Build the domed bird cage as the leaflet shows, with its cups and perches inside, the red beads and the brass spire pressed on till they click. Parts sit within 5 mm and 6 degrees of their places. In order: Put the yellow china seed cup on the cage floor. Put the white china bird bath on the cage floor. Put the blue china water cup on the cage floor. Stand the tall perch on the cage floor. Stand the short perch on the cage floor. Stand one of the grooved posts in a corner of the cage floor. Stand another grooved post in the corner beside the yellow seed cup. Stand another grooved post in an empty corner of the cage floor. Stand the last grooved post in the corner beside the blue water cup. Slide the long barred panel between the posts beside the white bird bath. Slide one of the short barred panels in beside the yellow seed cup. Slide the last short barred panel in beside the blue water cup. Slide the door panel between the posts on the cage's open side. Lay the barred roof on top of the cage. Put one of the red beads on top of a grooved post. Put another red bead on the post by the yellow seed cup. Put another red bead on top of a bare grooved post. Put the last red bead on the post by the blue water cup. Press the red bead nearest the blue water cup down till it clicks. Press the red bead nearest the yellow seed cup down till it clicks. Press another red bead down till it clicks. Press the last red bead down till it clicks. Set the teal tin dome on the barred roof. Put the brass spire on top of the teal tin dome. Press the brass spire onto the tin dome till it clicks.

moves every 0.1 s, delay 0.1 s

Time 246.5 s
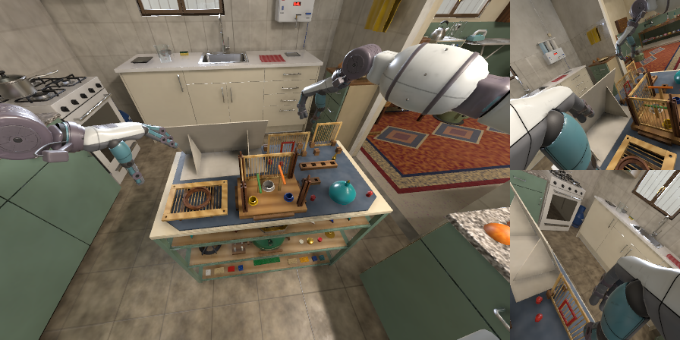C546 R559589417498600501440498580030t521533653i530583655m505583654e645541307 L425586344526595514455525415119t521514652i530370654m506370654e335539220 E486546

R539503533501517499500e497498503
R539506532500517499500e496500504
R540507533500516499500e494500507
R540509533500515499500
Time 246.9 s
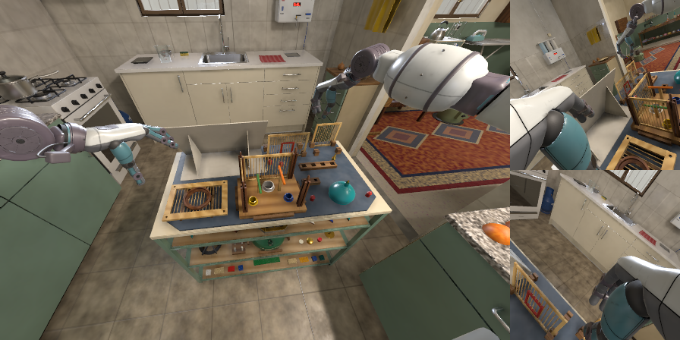C546 R576591432499600500462499592030t521533653i530583655m505583654e644540308 L425587345526596514455525415119t521514652i530370654m506370654e335539221 E486546

R538510533501514499500
R536513532501514499500
R532521527501511498500
R525526521500508499500e489506510
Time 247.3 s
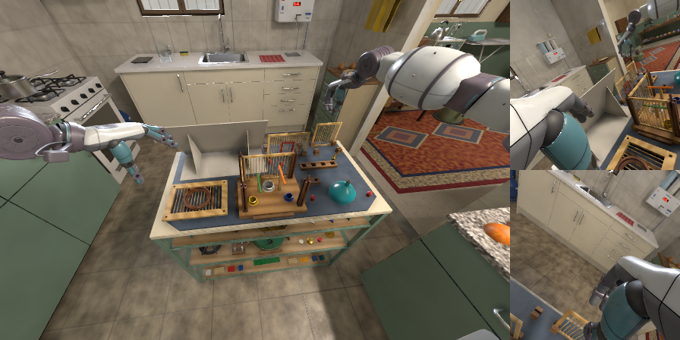C546 R593595446499600500482500598030t521533653i530583655m505583654e640541312 L425586344526596514455525415119t521514652i530370654m506370654e335539221 E486546

R514526513e493505505
R504521505501501499500
R500514500
R499503500
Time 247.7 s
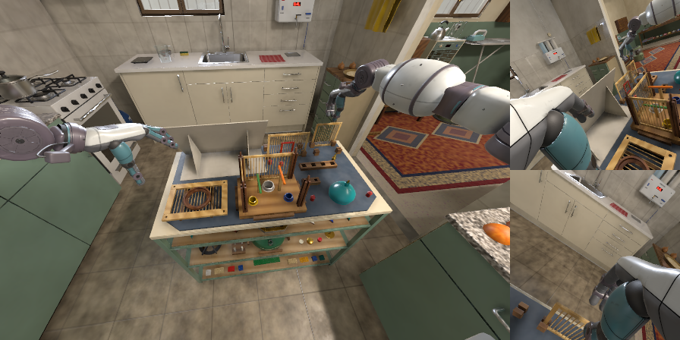C546 R598606450500600499487500599030t521533653i530583655m505583654e637544315 L425587345526596514455525414119t521514652i530370654m506370654e335540220 E486546

hold
hold
hold
hold
R500510500
